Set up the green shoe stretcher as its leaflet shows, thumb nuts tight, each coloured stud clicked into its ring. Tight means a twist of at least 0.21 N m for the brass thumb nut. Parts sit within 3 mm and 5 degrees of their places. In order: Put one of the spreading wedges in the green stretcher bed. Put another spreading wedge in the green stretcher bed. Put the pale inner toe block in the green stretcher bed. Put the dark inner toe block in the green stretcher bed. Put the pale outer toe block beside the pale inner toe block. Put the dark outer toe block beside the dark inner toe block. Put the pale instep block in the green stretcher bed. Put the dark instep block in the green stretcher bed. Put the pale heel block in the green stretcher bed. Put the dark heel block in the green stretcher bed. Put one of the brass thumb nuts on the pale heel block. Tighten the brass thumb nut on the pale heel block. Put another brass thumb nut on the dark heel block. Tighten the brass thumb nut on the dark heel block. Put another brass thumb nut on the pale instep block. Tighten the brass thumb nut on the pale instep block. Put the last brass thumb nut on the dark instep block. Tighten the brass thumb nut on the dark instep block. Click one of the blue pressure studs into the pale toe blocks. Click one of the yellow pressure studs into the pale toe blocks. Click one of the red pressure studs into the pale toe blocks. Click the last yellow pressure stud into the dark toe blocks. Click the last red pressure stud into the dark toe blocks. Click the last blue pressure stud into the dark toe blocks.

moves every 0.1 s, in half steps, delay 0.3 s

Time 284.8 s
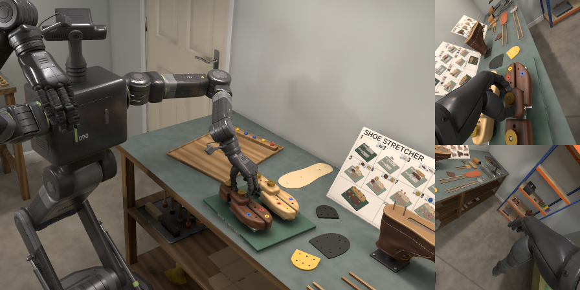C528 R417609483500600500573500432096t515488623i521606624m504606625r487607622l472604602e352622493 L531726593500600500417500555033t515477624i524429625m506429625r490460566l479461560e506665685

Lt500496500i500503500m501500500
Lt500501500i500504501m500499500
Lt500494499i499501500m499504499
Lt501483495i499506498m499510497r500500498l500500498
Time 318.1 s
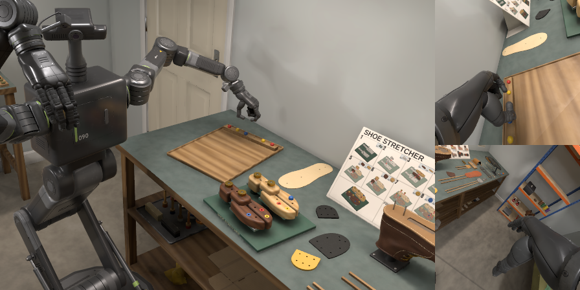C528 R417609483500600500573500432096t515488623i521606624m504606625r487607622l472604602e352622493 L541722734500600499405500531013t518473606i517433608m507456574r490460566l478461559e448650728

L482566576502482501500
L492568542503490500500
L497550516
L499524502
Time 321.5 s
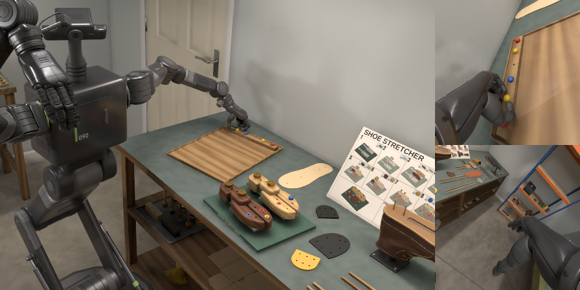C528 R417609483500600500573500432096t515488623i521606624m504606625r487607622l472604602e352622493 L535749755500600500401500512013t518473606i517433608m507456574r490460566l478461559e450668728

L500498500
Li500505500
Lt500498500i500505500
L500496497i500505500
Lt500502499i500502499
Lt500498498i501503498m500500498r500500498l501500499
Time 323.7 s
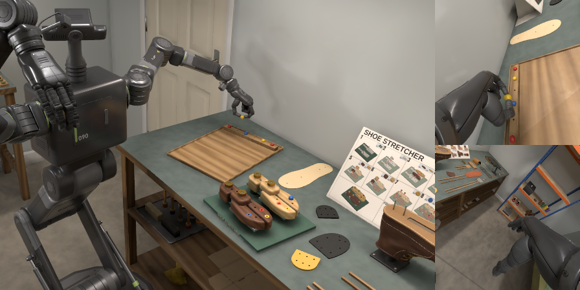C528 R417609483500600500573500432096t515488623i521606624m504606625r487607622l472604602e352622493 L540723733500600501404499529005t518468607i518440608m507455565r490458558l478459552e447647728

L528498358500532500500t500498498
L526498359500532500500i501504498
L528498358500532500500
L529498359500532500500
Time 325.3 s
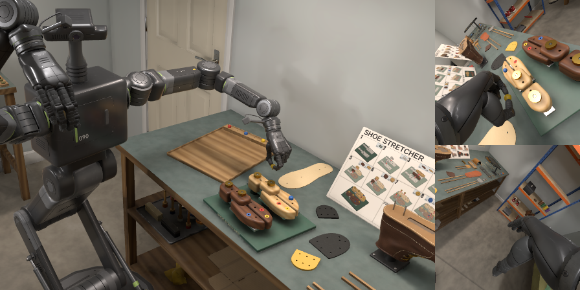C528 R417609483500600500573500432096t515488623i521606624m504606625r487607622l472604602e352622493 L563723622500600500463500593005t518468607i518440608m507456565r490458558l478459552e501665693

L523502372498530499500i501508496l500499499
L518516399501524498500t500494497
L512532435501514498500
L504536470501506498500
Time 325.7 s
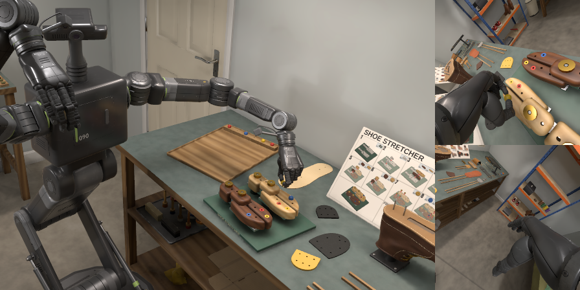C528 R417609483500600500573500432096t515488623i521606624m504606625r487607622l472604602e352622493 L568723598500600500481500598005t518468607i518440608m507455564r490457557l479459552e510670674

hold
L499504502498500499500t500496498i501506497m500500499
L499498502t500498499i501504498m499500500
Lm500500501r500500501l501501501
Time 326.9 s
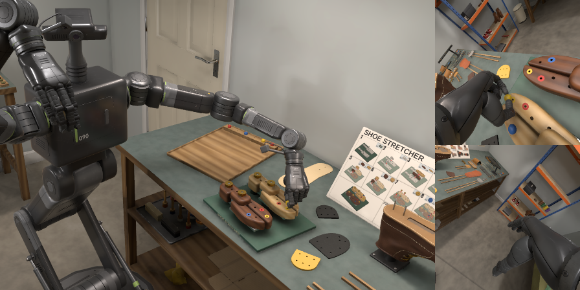C528 R417609482500600500573500432096t515488623i521606624m504606625r487607622l472604602e351622493 L570731582500600500493500600005t518468607i518440608m506456565r490458558l478459552e513675656

L500504500
hold
hold
hold
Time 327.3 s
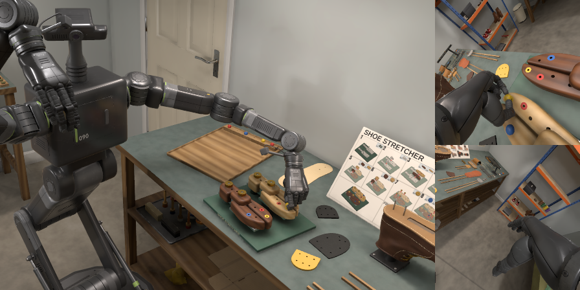C528 R417609482500600500573500432096t515488623i521606624m504606625r487607622l472604602e351622493 L570733582500600500493500600005t518468607i518440608m506456565r490458558l478459552e513676656

hold
hold
L497496500
L496496502
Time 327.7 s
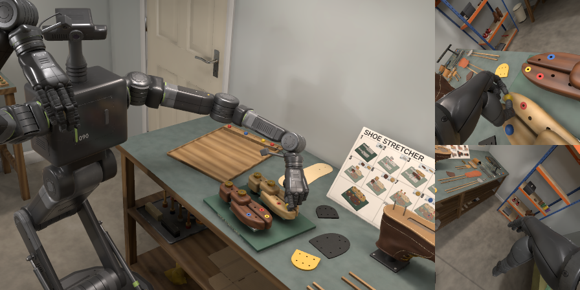C528 R417609482500600500573500432096t515488623i521606624m504606625r487607622l472604602e352622493 L570734582500600500493500600005t518468607i518440608m506456565r490458558l478459552e513676655

hold
hold
Lt500497498i501505498m500500501l500500501
hold
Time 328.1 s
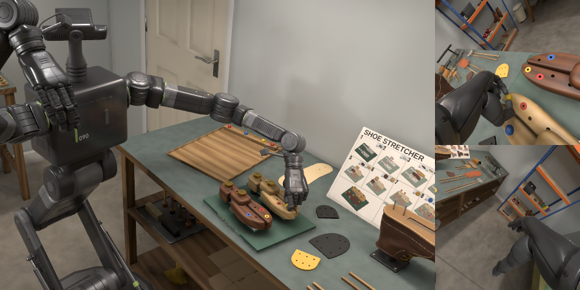C528 R417609482500600500573500432096t515488623i521606624m504606625r487607622l472604602e352622493 L570734582500600500493500600005t518468607i518441608m506456565r490458558l478459552e513676656

Lt500496498
L499500502t500493496i501509495
L499504502t501489495i502512494m500500499r500500499l501500499
L499506502m500499498r500499498
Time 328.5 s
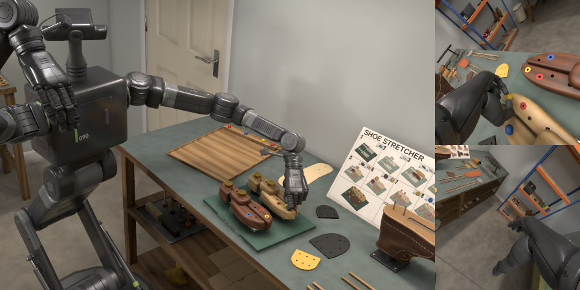C528 R417609482500600500573500432096t515488623i521606624m504606625r487607622l472604602e351622493 L570734582500600500493500600005t518468607i519441608m506456566r490458558l478459553e513676656

L496506502t501489494l500499498
L496508502t501488493i502513492m500499498
L496512502t501485492i502515491
L496520502t502483491i503517489r500500499
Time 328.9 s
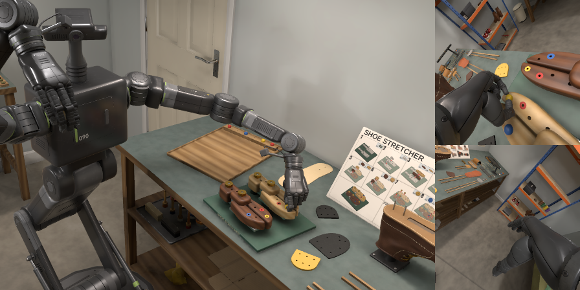C528 R417609482500600500573500432096t515488623i521606624m504606625r487607622l472604602e351622493 L570734582500600500493500600005t518468607i519441609m506456565r490458558l479459552e513677655

L496530502t502481489i503519487
L496538502t502479488i504521486
L496544502t503477486i505523485
L496542502503502503500
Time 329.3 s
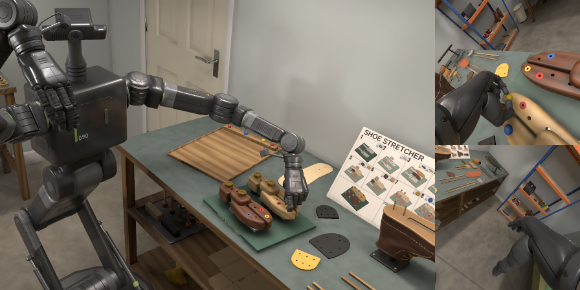C528 R417609483500600500573500432096t515488623i521606624m504606625r487607622l472604602e352622492 L570735582501600499493501600005t518468607i518440608m506455563r490457556l478458551e512677655

L496542502
hold
hold
hold
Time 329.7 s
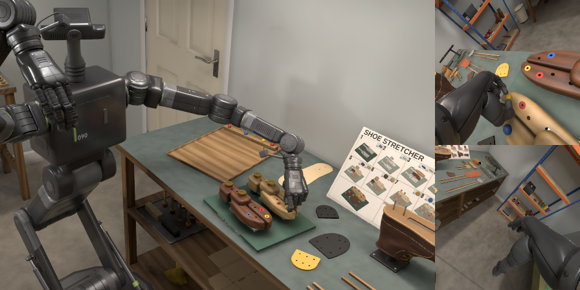C528 R416609483500600500573500432096t515488623i521606624m504606625r487607622l472604602e352622492 L570735582501600498492502600006t518468606i518440608m506455563r490457556l478458551e512678655

L496524502t502481490i504520489
L496510502t501483492i503518491
L496502502t501485493i503516492
L494496501t501486493i503515492
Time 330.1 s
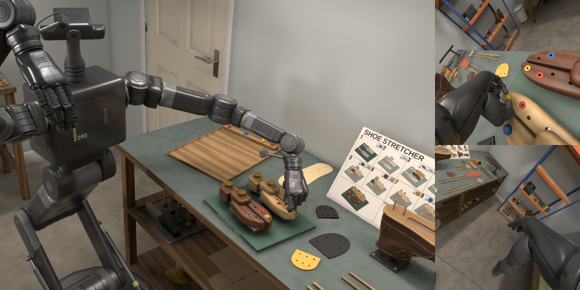C528 R416609483500600500573500432096t515488623i521606624m504606625r487607622l472604602e352622492 L570735582501600498493502600006t518468606i518440608m506455563r490457556l478458551e512678654

L494494501t501487493i502514493
L496490502t501488493i502513493
hold
Lt502489493i503512493
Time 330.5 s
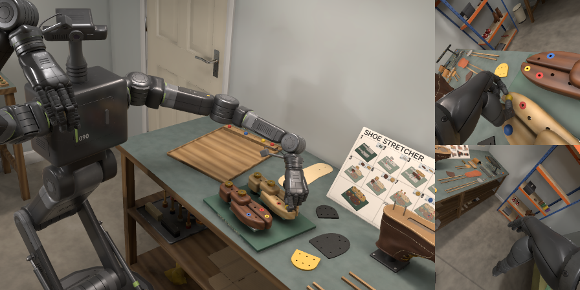C528 R417609482500600500573500432096t515488623i521606624m504606625r487607622l472604602e352622493 L570735582500600500493500600005t517468607i518441609m506455563r490457556l478458551e513677655

hold
Lt501489494
L494492501i501512493
Lt501495498i500506496
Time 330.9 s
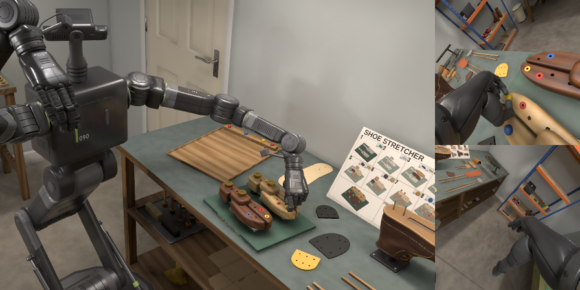C528 R417609482500600500573500432096t515488623i521606624m504606625r487607622l472604602e351622493 L570735582500600500493500600005t518468607i519441609m506455563r490457556l478458551e513677656

Lt501501501i500500499
Lt501503501i500499499
Lt501504501i500498500
Lt500506500i499493500m500501503r500501502l500501502
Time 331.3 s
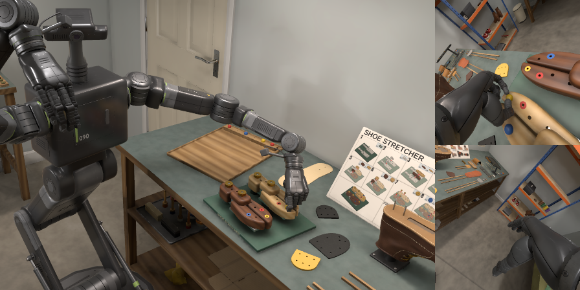C528 R417609483500600500573500432096t515488623i521606624m504606625r487607622l472604602e351622493 L570734583500600500493500600004t517466606i520440610m506455563r490457556l478458551e513677656

Lt500505500i498493499m500501506r500503503l501502503
Li498495499r500502506l501502506
Lt499501500m500500506r500501504l501501503
L499482502i499500500m500500505r500500503e502486504
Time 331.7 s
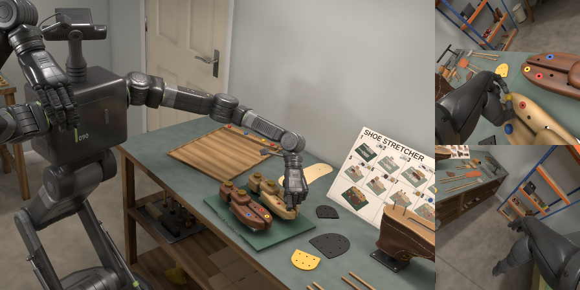C528 R417609482500600500573500432096t515488623i521606624m504606625r487607622l472604602e351622493 L570734583500600500493500600010t518471607i520436609m506455565r490458557l478459552e513677656

L497456503m500501505r500500502l500500502
L498438524500490500500r500500502
L498438560500476500500m500500501r500500502
L499454600500464500500r500500502l500500502
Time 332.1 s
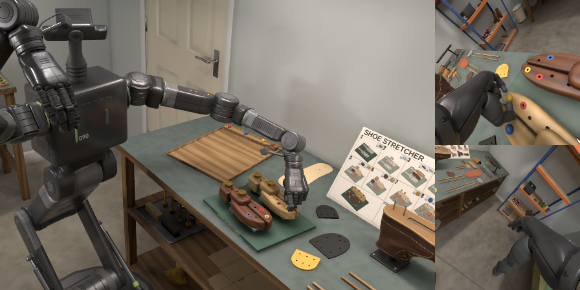C528 R417609482500600500573500432096t515488623i521606624m504606625r487607622l472604602e352622493 L570732583500600500493500600013t517473607i518433608m506456572r490460562l478460556e513676656

L499476625500454500500r500500502
L500492636500448500500l501500501
L499498638500448500500
L500498636500448500500
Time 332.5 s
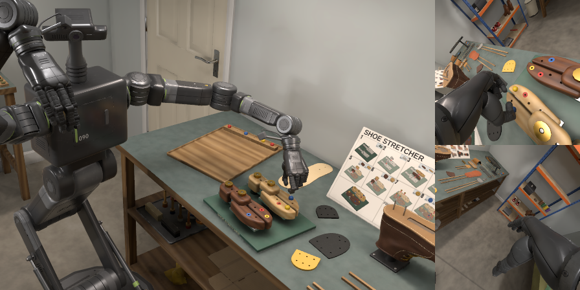C528 R417609482500600500573500432096t515488623i521606624m504606625r487607622l472604602e351622493 L570722596500600500476500597013t517473607i517433608m506456574r490460565l478461559e511670669

L499498638500448500500
L500498636499448502500
L499498638499446502500
L500498636500446500500
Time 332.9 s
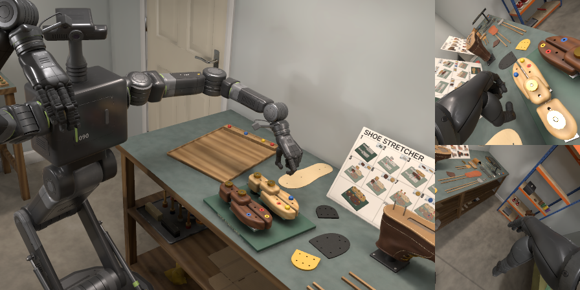C528 R417609483500600500573500432096t515488623i521606624m504606625r487607622l472604602e352622493 L571722624500600500443500582013t517473607i517433608m506456574r490460566l479461559e501665692

L500498636500448500500
L500498636502448501500e449474544
L500498636502448501500
L502498635500448500500
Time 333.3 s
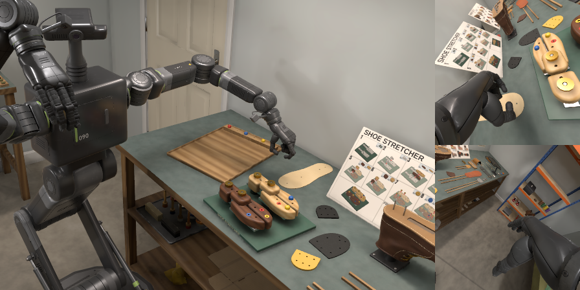C528 R417609483500600500573500432096t515488623i521606624m504606625r487607622l472604602e352622493 L571722651500600499417501556013t517473607i517433608m506456574r490460566l479461559e490658707

L502498638501446498500
L500498636503446500500
L500498636502448501500
L500506636500448500500
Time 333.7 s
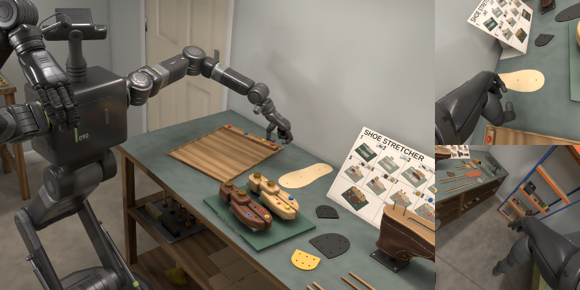C528 R417609483500600500573500432096t515488623i521606624m504606625r487607622l472604602e352622493 L571722679500600499403500523013t517473607i517433608m506456574r490460566l479461559e480652715

L502516635500448500500
L502534622503452500500
L502554602503460500500
L499566571502472501500
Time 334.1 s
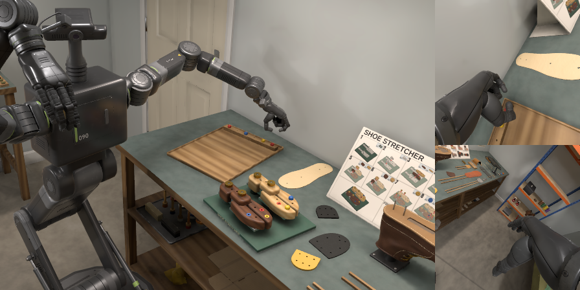C528 R417609483500600500573500432096t515488623i521606624m504606625r487607622l472604602e352622493 L571723706500600499401500487013t517473607i517433608m506456574r490460566l479461559e475649718

L500564538500484500500
L501548514501492498500
L500524503
hold
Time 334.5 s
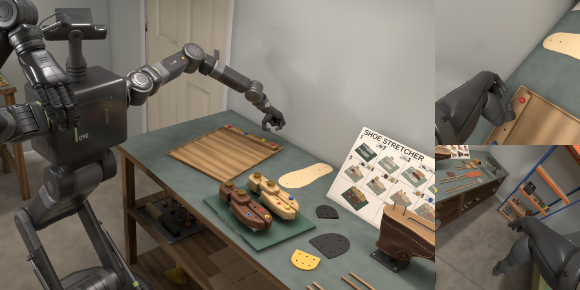C528 R417609483500600500573500432096t515488623i521606624m504606625r487607622l472604602e352622493 L572735726500600499408499462013t517473607i517433608m506456574r490460566l479461559e479651716

hold
hold
hold
L500498497
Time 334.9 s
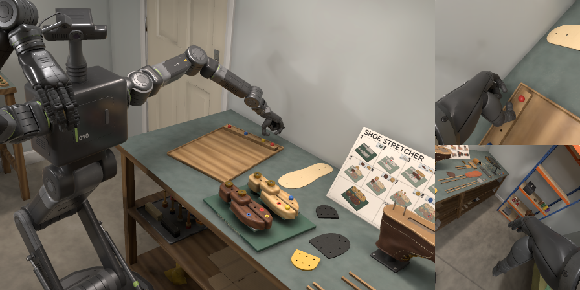C528 R417609483500600500573500432096t515488623i521606624m504606625r487607622l472604602e351622493 L572739727500600500408500460013t517473607i517433608m506456574r490460566l479461559e480652715

L501500496
L501500493
hold
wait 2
L503508487
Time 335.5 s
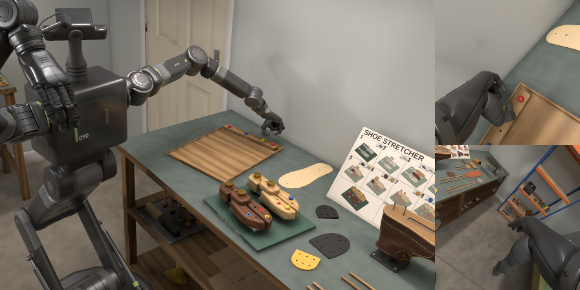C528 R417609483500600500573500432096t515488623i521606624m504606625r487607622l472604602e352622493 L572739726500600500408500461013t517473607i517433608m506456574r490460566l479461559e480652714

L506520477
L507534475
L504538483
L501536493
L500528497
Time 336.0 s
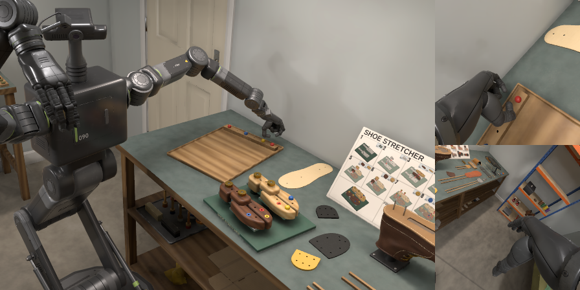C528 R417609483500600500573500432096t515488623i521606624m504606625r487607622l472604602e352622493 L573742724500600500408500461013t517473607i517433608m506456574r490460566l479461559e483654713

L498514499
hold
L498498499502500501500
hold
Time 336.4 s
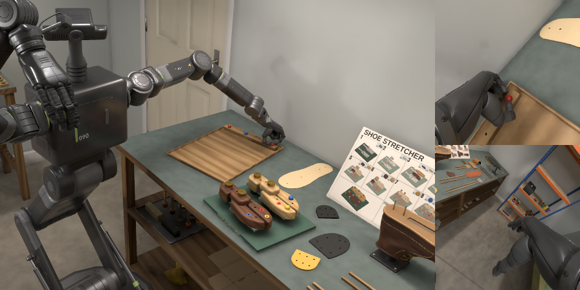C528 R417609483500600500573500432096t515488623i521606624m504606625r487607622l472604602e352622493 L573749722500600500408500461013t517473607i517433608m506456574r490460566l479461559e485656711

hold
hold
hold
Lt500497500i500503500
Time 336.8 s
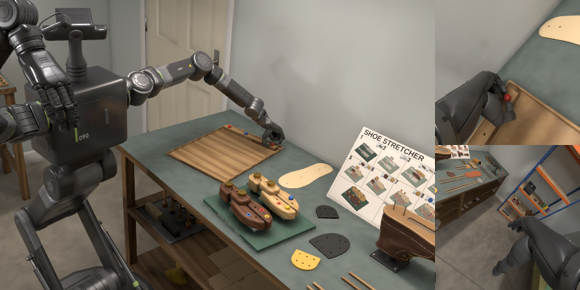C528 R417609483500600500573500432096t515488623i521606624m504606625r487607622l472604602e352622493 L573749722500600500408500461013t517473607i517433608m506456574r490460566l479461559e486656711

Lt500495500i500505500
Li501505500
Li501505500
Li501505500
Lt501503500i500501500
Lt501500498i500502498
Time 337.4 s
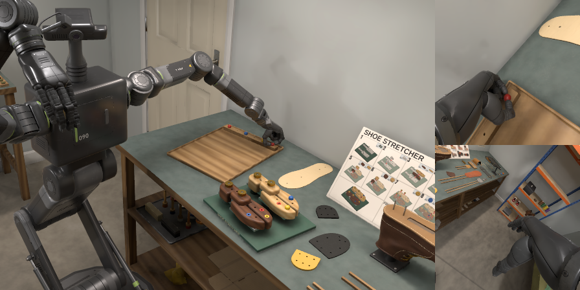C528 R417609483500600500573500432096t515488623i521606624m504606625r487607622l472604602e352622493 L573749722500600500408500461007t517469607i518438608m506456574r490460566l479461559e486656711

Lt501496497i501504497m500500497r500500497l500500498
Lt500494497i501506496
L500494497m500500497r500500497l501500497
L500492497t500494498i501508497m500500497r500500497
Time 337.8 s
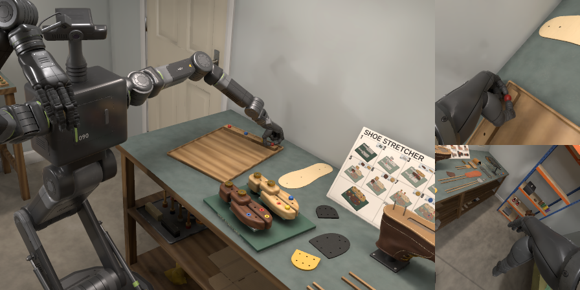C528 R417609483500600500573500432096t515488623i521606624m504606625r487607622l472604602e352622493 L573749722500600500408500461007t518470606i518440608m506456574r490460566l479461559e486656711

L500486497t500497499i501506498m500500497l501499498
L500480497t500499499i501504499m500500497r500500497l500500498
L498458496500502500500m500500497l500500498
L499434489500504500500r500499498l500500498e468486523
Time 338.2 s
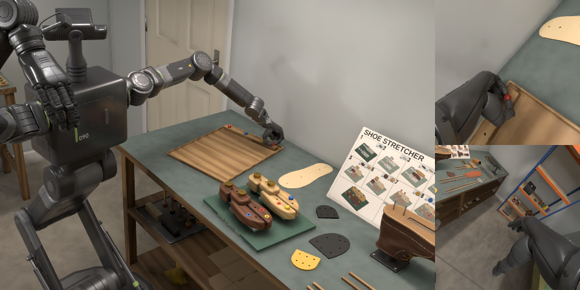C528 R417609483500600500573500432096t515488623i521606624m504606625r487607622l472604602e352622493 L573748722500600500408500461005t518468606i518440608m506456570r490460562l479460556e485656711

L497408472500512500500i500504498l500499499e456478529
L494398447500524500500
L492408414500540500500
L491432384499554502500t499497499i501505498r500499499
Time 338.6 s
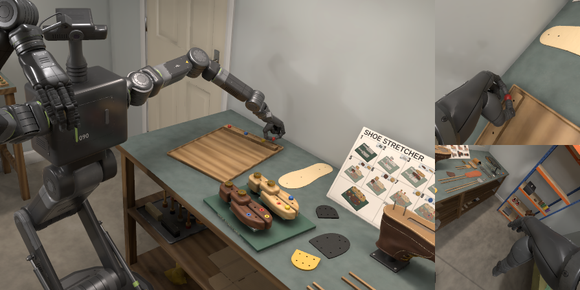C528 R417609483500600500573500432096t515488623i521606624m504606625r487607622l472604602e352622493 L573739721500600500407500462005t518468606i519440608m506456566r490460559l479460554e482654714

L492464367499562502500t499497498m500499499l500500499
L491484359499566502500t499496498i501506497m500499498r500499498l500499498
L490496356497566500500t500495497m500499498
L488498356498566499500t500496498m500500498r499499498
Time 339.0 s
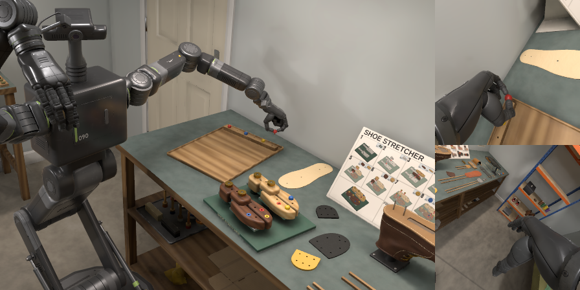C528 R417609483500600500573500432096t515488623i521606624m504606625r487607622l472604602e352622493 L571723703500600500400500491005t518469607i518440608m506456566r490459558l478459553e475650718

L489498358500566500500t500495497
L489498358500566500500t500496497m500500499
L489498358500566500500t500498498i501504498
L489498358500566500500m500500501r500500501l501500501
